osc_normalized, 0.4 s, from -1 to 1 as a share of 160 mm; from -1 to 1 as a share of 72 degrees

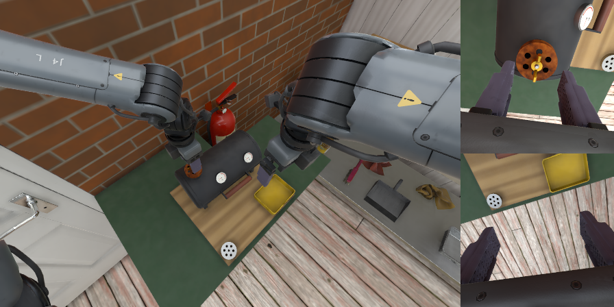R 453 17 404, 1 3 -100, 89 -46 -1, 94. L 421 264 285, 0 0 -100, -39 -92 0, 52. Base. Camera 221 30 796, 47 23 -85, 44 -90 0

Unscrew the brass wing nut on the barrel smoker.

[0.000, 0.000, 0.000, 0.000, 0.000, 0.000, -1.00, 0.002, -0.001, -0.051, 0.000, 0.000, 0.000, 0.36, 0.000, 0.000, 0.000]
